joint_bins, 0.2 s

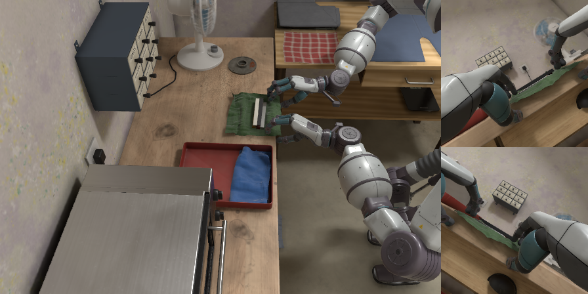R joints 50 65 -69 124 -63 -52 115, 628 -213 820, 79 17 -59, 58 13 81, 44, tips 22 26 153, 30 90 154, 6 90 154. L joints 59 37 -79 120 -53 -68 90, 631 -29 822, 79 -15 -60, -59 12 -80, 44, tips 21 -26 153, 30 -90 154, 6 -91 154. Torso joints 435. Base. Camera 700 984 1855, 9 -67 -74, -100 -9 -4

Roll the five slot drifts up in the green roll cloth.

130 130 130 132 137 130 122 95 128 128 128 128 128 128 128 128 128 130 128 130 131 133 128 124 96 128 128 128 128 128 128 128 128 128 128 128 128 128
